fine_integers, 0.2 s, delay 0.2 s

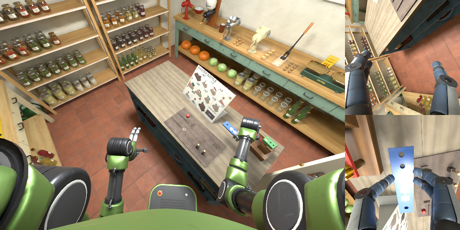R 487 -425 168, 0 2 -100, -60 80 2, 38, tips 0 -26 145, 12 30 147, -12 30 147. L 370 221 271, 69 0 -72, -72 0 -69, 126, tips 0 75 145, 12 -74 147, -12 -74 147. Base. Camera 102 3 987, 54 3 -84, 6 -100 0
48696,-42548,16819,-9971,29762,274,3821,0,-2563,14466,1151,2971,14674,-1152,2964,14654,37039,22098,27061,-17714,17705,-7153,12610,0,7517,14544,1151,-7403,14656,-1151,-7403,14656,0,0,0

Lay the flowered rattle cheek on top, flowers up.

46878,-55535,19826,-9510,29933,269,2341,0,-795,13881,1152,1291,14274,-1152,1297,14250,37046,22058,27064,-17721,17700,-7156,12610,0,7519,14542,1151,-7410,14652,-1152,-7410,14652,-2,-6,0
